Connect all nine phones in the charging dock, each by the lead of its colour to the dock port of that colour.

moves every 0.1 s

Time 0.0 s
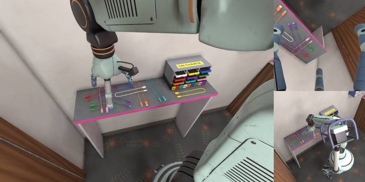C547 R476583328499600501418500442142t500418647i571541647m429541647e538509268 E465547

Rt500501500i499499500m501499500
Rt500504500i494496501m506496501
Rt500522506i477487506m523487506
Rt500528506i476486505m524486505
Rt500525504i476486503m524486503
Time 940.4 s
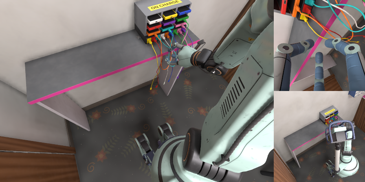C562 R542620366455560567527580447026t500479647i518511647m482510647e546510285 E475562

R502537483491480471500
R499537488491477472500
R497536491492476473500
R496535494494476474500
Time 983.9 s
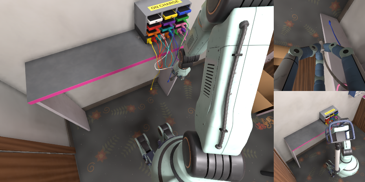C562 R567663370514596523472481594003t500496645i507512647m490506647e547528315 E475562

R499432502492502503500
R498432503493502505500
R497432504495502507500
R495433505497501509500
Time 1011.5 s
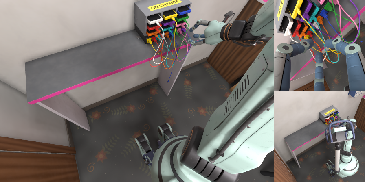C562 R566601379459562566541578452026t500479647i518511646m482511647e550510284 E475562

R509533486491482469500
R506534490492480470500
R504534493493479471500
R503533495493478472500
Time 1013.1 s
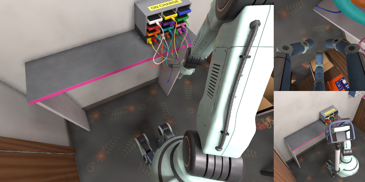C562 R572664372515592536552462576026t500479647i518511646m482511647e550528315 E475562

R501548505501465493500
R501551508502465495500
R500555513504466498500
R500556517506467500500
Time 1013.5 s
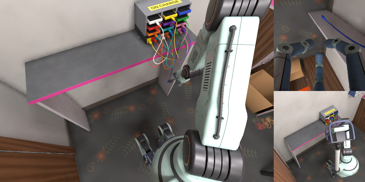C562 R572686376502590544503456590026t500479647i518511646m482511647e558547331 E475562

R499551519506474501500
R497542521505482501500
R496531520503491501500
R497522516502497500500
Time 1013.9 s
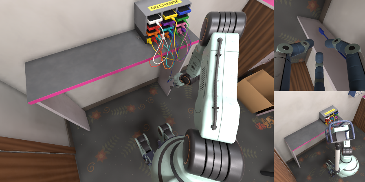C562 R570705385487587548478451584026t500479647i518511646m482511647e564567340 E475562

R499511509501500500500
R500503503
hold
hold
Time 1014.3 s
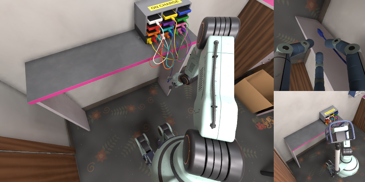C562 R570708387487587548478450584026t500479647i518511646m482511647e564570341 E475562

R499509501501502500500
R497519503501504499500
R496523504501506499500
R496521504501505500500
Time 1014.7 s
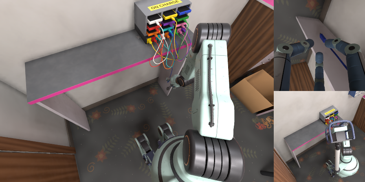C562 R569716389491586550483449584026t500479647i518511646m482511647e563577343 E475562

R496516509501503500500
R497512514
R498508513
R498505509
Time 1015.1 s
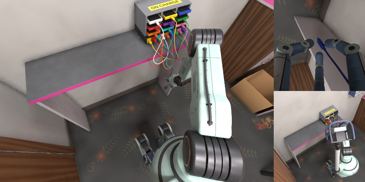C562 R567721394492586551485448584026t500479647i518511646m482511647e561583344 E475562

hold
R500501501
hold
R500500500
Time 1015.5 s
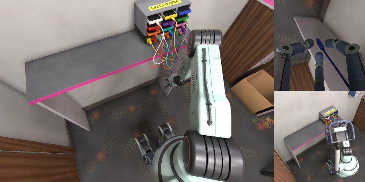C562 R567721394492586551485448584026t500479647i518511646m482511647e561584345 E475562

hold
hold
hold
R500500501
R500501503
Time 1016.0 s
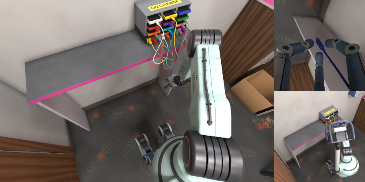C562 R567721395492586551485448584026t500479647i518511646m482511647e561584345 E475562

R500501503
R500501503
hold
hold
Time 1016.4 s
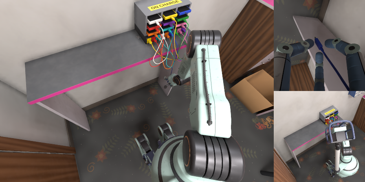C562 R567722396492586551485448584026t500479647i518511646m482511647e561585345 E475562

R500500500
hold
Rt500510500i492495500m508495500
Rt500521496i486492497m510494500
Ri485491495
Rt500513495i487492494
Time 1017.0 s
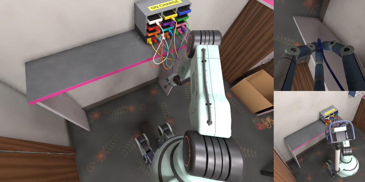C562 R567722396492586551485448584006t500492646i510508646m490506647e561585345 E475562

Rt500515491i484487490
Rt500517490
Ri487486491
Rt500515491
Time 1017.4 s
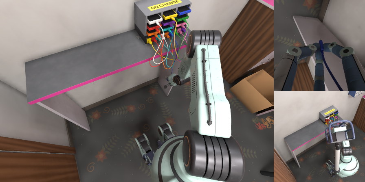C562 R567722396492586551485448584003t500495645i507511646m491505647e561585345 E475562

Ri489484491
hold
hold
R505496490
R510491478499500499500
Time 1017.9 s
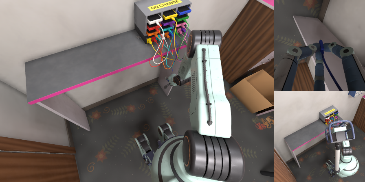C562 R568721394492586551485449584003t500495645i507511646m491506647e561584344 E475562

R513481472496501497500
R513469471493502495500
R511453475491502492500
R509442480489502489500
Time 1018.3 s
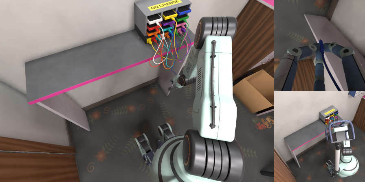C562 R574707382500590543483457589003t500495645i507511646m491506647e561567340 E475562

R506436485489501488500
R505433489489501489500
R503432492488501492500
R502431495489502494500
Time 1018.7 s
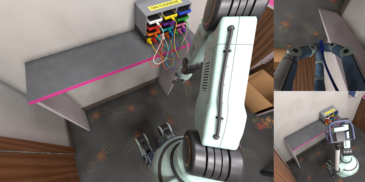C562 R576679376514595529479475594003t500495645i507511646m491506647e554541327 E475562

R502430499490503497500
R501431501491503501500
R500432503492502505500
R499431504493502507500
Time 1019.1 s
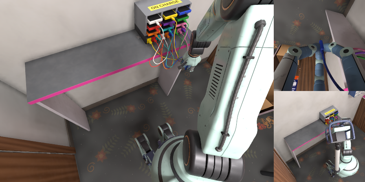C562 R577650375515598516483487598003t500495645i507511646m491506647e550524310 E475562

R498430505495501509500
R498431505498500510500
R497431506500499511500
R496433507502498510500
